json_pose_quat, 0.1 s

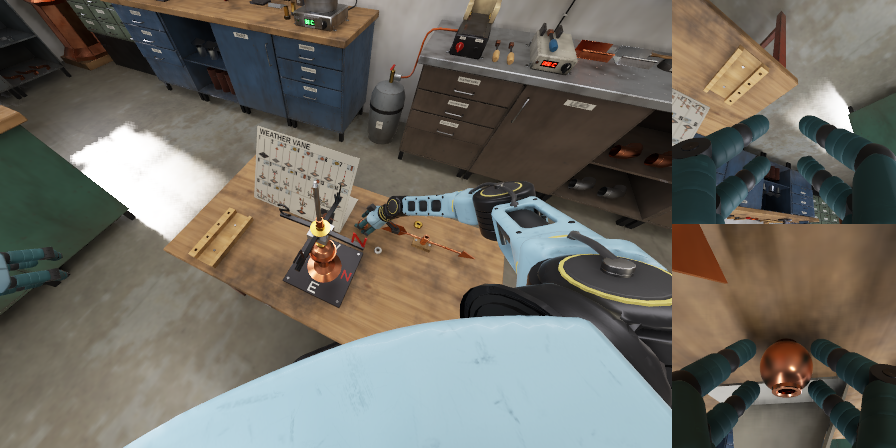R 535 -292 30, 40 30 -87, -60 80 0, 40, tips 19 -28 131, 19 28 131, -19 28 131, -19 -28 131. L 434 422 397, 50 0 -87, -1 100 0, 21, tips 19 19 131, 19 -19 131, -19 -19 131, -19 19 131. Base. Camera 119 -23 780, 51 -18 -84, -34 -94 0
{"right": {"position": [0.535, -0.292, 0.030], "rotation": [0.242, -0.303, 0.918, 0.081], "gripper": 0.040, "thumb": [0.019, -0.028, 0.131], "index": [0.019, 0.028, 0.131], "middle": [-0.019, 0.028, 0.131], "ring": [-0.019, -0.028, 0.131]}, "left": {"position": [0.434, 0.422, 0.397], "rotation": [0.257, -0.004, 0.967, -0.001], "gripper": 0.021, "thumb": [0.019, 0.019, 0.131], "index": [0.019, -0.019, 0.131], "middle": [-0.019, -0.019, 0.131], "ring": [-0.019, 0.019, 0.131]}, "base": [0.000, 0.000, 0.000]}

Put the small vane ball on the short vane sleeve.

{"right": {"position": [0.535, -0.290, 0.025], "rotation": [0.243, -0.302, 0.918, 0.080], "gripper": 0.044, "thumb": [0.019, -0.030, 0.131], "index": [0.019, 0.030, 0.131], "middle": [-0.019, 0.030, 0.131], "ring": [-0.019, -0.030, 0.131]}, "left": {"middle": [-0.019, -0.020, 0.131]}}
